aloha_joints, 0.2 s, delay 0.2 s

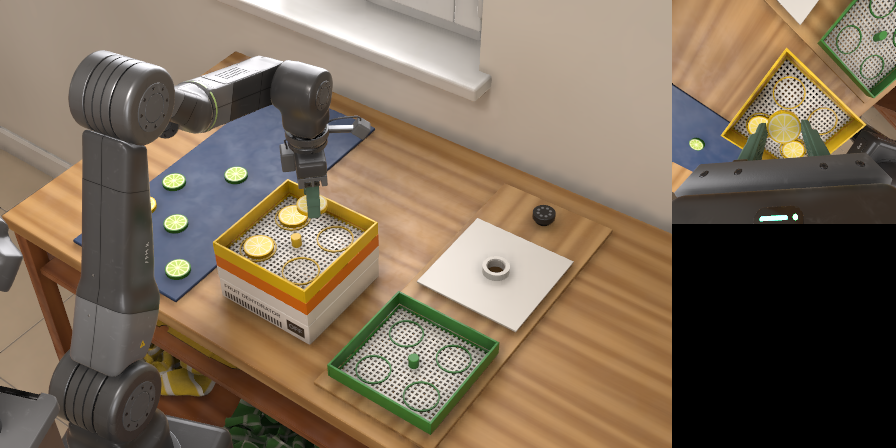R joints 12 28 83 0 69 54, 515 -162 192, 0 0 -100, -91 -41 0, 48. Torso joints 469. Base. Camera -714 -621 1352, 69 24 -68, 28 -96 -4
[0.209, 0.494, 1.443, 0.004, 1.206, 0.939, 0.44, 0.469, 0.000, 0.000, 0.000]

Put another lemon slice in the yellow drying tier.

[0.278, 0.596, 1.471, -0.004, 1.073, 0.880, 0.42, 0.469, 0.000, 0.000, 0.000]
